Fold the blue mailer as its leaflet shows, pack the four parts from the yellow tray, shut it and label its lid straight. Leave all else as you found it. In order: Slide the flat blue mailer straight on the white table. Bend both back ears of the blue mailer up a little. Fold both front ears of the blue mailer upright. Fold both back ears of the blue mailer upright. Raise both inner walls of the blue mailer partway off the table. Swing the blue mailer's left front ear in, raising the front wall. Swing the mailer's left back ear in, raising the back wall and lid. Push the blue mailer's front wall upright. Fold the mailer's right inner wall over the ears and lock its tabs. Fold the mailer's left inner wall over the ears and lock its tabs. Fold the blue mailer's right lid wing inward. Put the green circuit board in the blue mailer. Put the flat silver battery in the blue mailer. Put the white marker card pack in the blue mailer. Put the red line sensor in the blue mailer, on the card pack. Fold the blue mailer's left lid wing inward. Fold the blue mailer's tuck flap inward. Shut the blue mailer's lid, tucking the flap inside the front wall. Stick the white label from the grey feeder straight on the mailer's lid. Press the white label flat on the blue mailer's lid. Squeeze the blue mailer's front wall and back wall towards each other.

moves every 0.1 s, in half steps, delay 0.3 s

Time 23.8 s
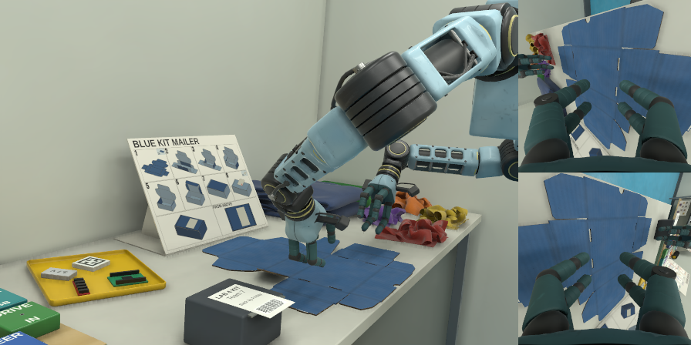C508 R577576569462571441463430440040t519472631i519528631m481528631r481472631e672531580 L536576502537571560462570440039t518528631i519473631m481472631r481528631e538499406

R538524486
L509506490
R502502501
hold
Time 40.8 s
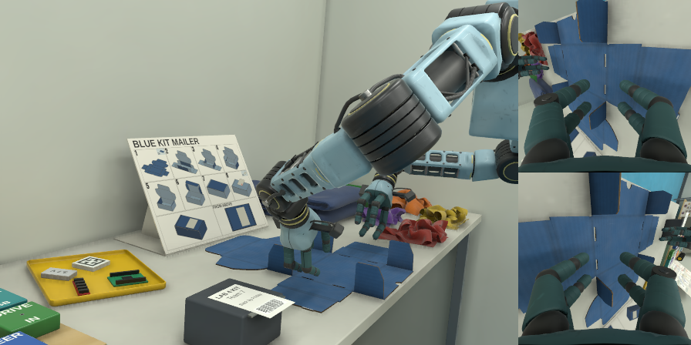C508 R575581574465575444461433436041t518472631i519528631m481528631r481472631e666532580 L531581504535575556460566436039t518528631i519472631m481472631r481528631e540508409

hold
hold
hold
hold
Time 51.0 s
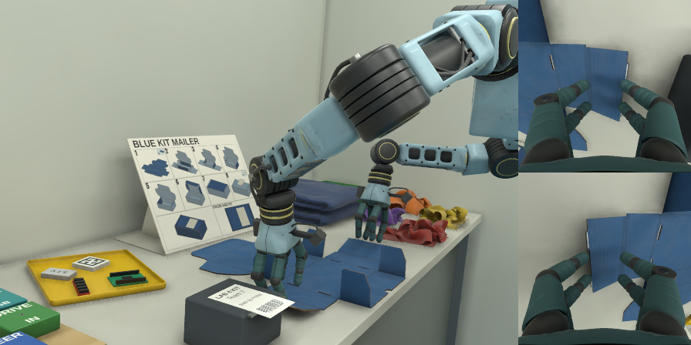C508 R577588579487597479448475418041t519472631i519528631m481528631r481472631e661530583 L515588481513597520448524418039t519528631i519472631m481472631r481528631e536500408

R491500481518500489500 L515498519481500513500t500500501
R491492483521500487500 L512488516481500513500
R491484487518500489500 L510480514481500513500
R492476485516500490500 L510476516484500510500
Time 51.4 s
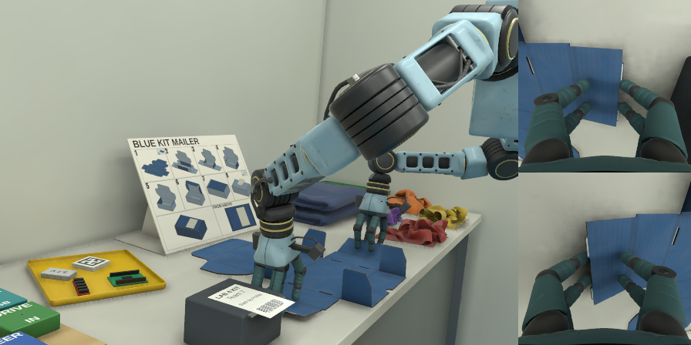C508 R577593579490598485447482417041t519472631i519528631m481528631r481472631e659531582 L515594481510599514447517417039t519528631i519472631m481472631r481528631e537505411

R489470480512500493500 L514470521489500509500t500500499
R485468473508500494500t500501500 L519468527492500506500r500499500
R483468472505500497500 L520466529t500499499
R483468472 L520468529
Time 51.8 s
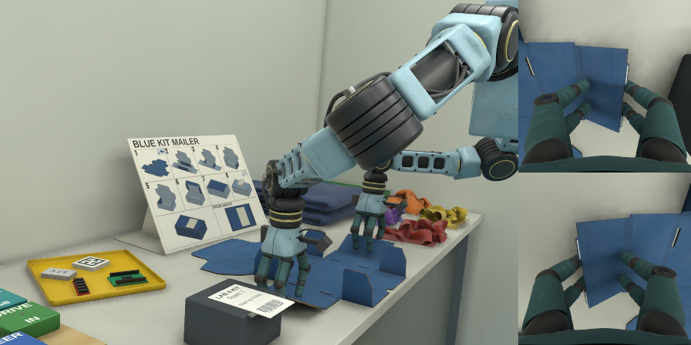C508 R576591576497600496446495416041t519471631i519528631m481528631r481472631e654532581 L516591484502600504446504416040t519528632i519472631m481472631r481529631e536508413

R485470473494500505500r500501500 L519470527506500495500r500498500
R485472473487500509500 L519472527513500491500
R485476473477500514500 L520476525521500486500
R485480474474500517500r500502500 L520480525526500483500r500498500
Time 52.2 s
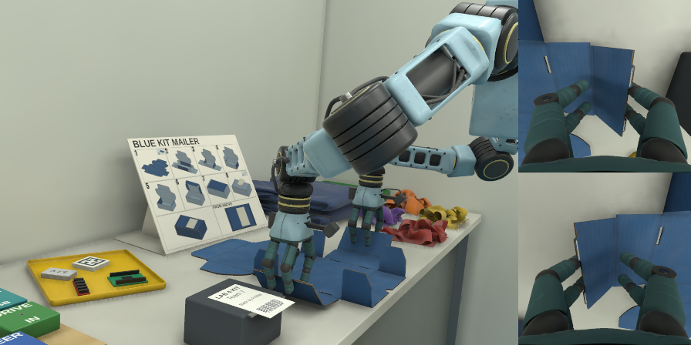C508 R573586572499600500446500416041t519471631i519528631m481528631r481471631e649532580 L519586488500600500446500416040t519529631i519472631m481472631r481529631e536510416

R485486474471500518500t500502499 L518486524529500482500r500498500
R485490473469500520500 L519490527531500480500t499498501
R485496473469500520500 L517496526531500480500r500497500
R490504478471500518500 L516502522529500482500
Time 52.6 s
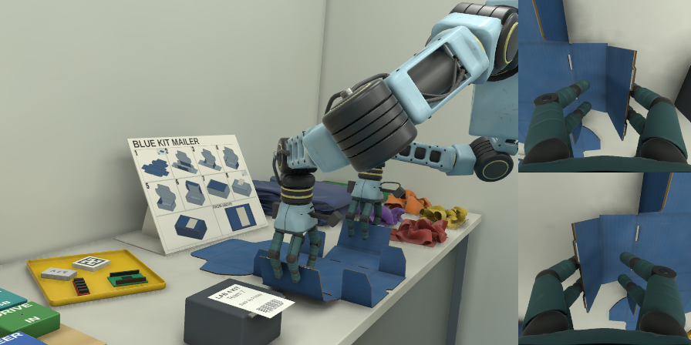C508 R570582567493599490447488416041t519471631i519528631m481528631r481471631e650532579 L522582492507599510446512417040t519529631i519472631m481472631r481529631e535508415

R501516498479500513500t499502500r500503500 L505514504521500487500t500498500
R512524516 L494524486
R513520519 L491520483r500497499
R509512511
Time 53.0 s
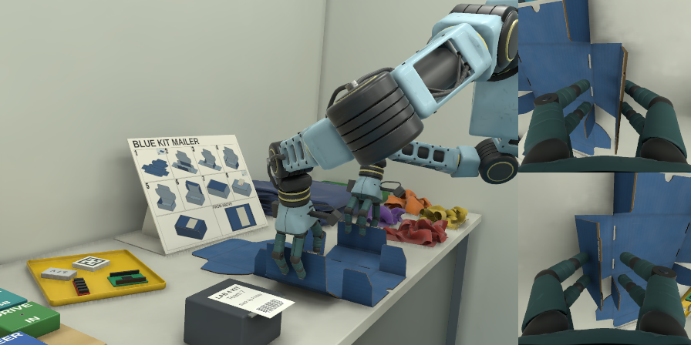C508 R567581562482595473449468420041t519472631i519528631m481528631r481471631e653534578 L525581497518595527449532420040t518528632i519472631m481472631r481529631e536506412

Rt500501501 L499502496t501499499
hold
Rt501500500
Rt501500500r500501499
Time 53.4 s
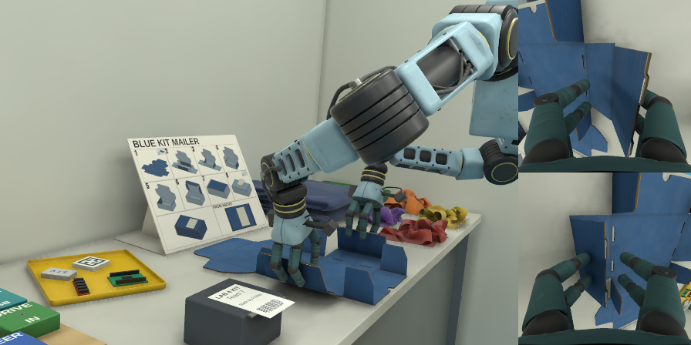C508 R568584564480593468450462422039t518473631i519528631m481528631r481473631e656534578 L524584495521593531450537422039t518528632i519472631m481472631r481527631e537506411

Rt501501500i500496501m500496501r500501500 Lt500496500i500505500m500505500r500499500
R507504504502500499500i500489500m500489500 L501498498502500499500r500501500
R513510512507500498500i500488500m500489500 L499500496505500497500t500501500i500505500m500505500
R516516522t500506498i500494498m500494498r500509498 L498500493507500498500i500505500m500505500
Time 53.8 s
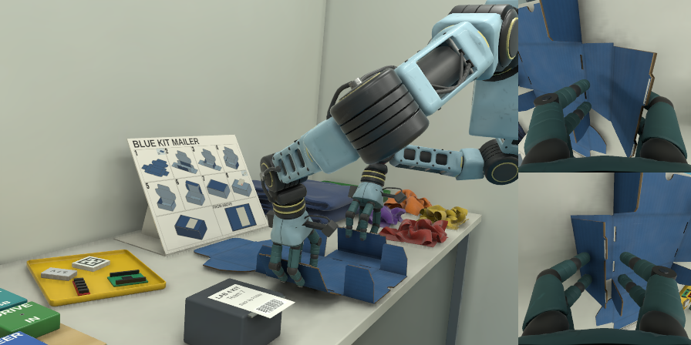C508 R568584565480593468450462422039t519473631i519528631m481528631r481473631e656534578 L524584495520593531450537422039t519527631i519472631m481472631r481527631e537506411

R519518527 L498500493507500498500i500505500m500505500
R519520527t500508499i500497498m500497498r500511498 L499500491506500495500i500505500m500505500
R518522524r500507499 L496500493506500495500i500505500m500505500
R515526519t500505500i500496499m500496499r500507499 L497500491506500495500i500505500m500505500
